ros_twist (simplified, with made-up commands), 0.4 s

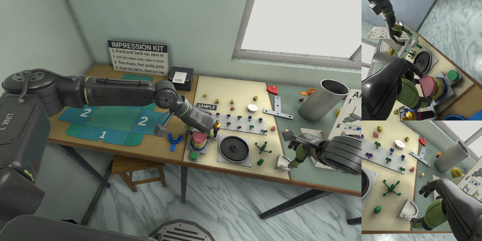R 414 -320 65, 0 0 -100, 94 -33 0, 63, tips 15 8 124, 24 86 126, 6 86 125, -10 41 66, -22 39 60. L 440 -2 74, 23 -9 -97, 18 98 -5, 34, tips 15 -11 124, 15 -77 125, 6 -43 68, -10 -41 61, -22 -40 55. Base. Camera 98 12 561, 63 11 -77, 17 -98 0

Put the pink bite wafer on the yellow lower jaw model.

right_twist: {linear: {x: 0.000, y: 0.000, z: 0.000}, angular: {x: 0.00, y: 0.00, z: 0.00}}
right_gripper: {position: 0.063}
right_thumb: {thumb_x: 0.000, thumb_y: 0.000, thumb_z: 0.000}
right_index: {index_x: 0.000, index_y: 0.000, index_z: 0.000}
right_middle: {middle_x: 0.000, middle_y: 0.000, middle_z: 0.000}
right_ring: {ring_x: 0.000, ring_y: 0.000, ring_z: 0.000}
right_little: {little_x: 0.000, little_y: 0.000, little_z: 0.000}
left_twist: {linear: {x: 0.001, y: -0.001, z: -0.021}, angular: {x: -0.03, y: 0.00, z: 0.00}}
left_gripper: {position: 0.019}
left_thumb: {thumb_x: 0.000, thumb_y: 0.000, thumb_z: 0.000}
left_index: {index_x: 0.000, index_y: 0.000, index_z: 0.000}
left_middle: {middle_x: 0.000, middle_y: 0.000, middle_z: 0.000}
left_ring: {ring_x: 0.000, ring_y: 0.000, ring_z: 0.000}
left_little: {little_x: 0.000, little_y: 0.000, little_z: 0.000}
cmd_vel: {linear: {x: 0.000, y: 0.000}, angular: {z: 0.000}}
